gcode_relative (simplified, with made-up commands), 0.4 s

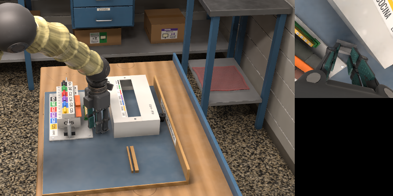R 748 -211 47, 0 -1 -100, 25 -97 0, 31. Camera 259 -1454 1050, 40 73 -55, 89 -46 4

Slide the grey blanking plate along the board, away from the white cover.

G91 G1 X-5.9 Y-28.0 Z10.8 A0.0 B0.0 C0.0 S21.3
